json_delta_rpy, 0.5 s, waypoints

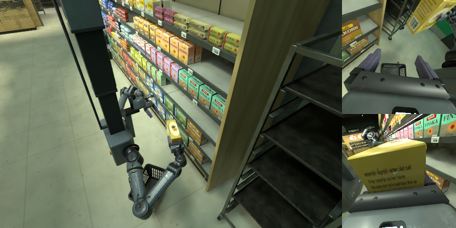R 353 -256 1005, 29 96 0, 96 -29 0, 74. L 344 70 991, 26 -76 -60, -84 -48 25, 94. Base. Camera -94 -1041 2005, 36 67 -65, 88 -48 -1

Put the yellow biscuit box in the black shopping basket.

{"right": {"position": {"x": 17.6, "y": 89.0, "z": -165.7}, "rotation": {"roll": 0.5, "pitch": -0.4, "yaw": 4.8}, "grip": 0.72}, "left": {"position": {"x": 11.9, "y": -37.5, "z": -34.5}, "rotation": {"roll": 6.5, "pitch": -0.1, "yaw": -8.8}, "grip": 0.91}, "base": {"forward": 0.1, "left": 0.1, "turn_left": 0.0}}
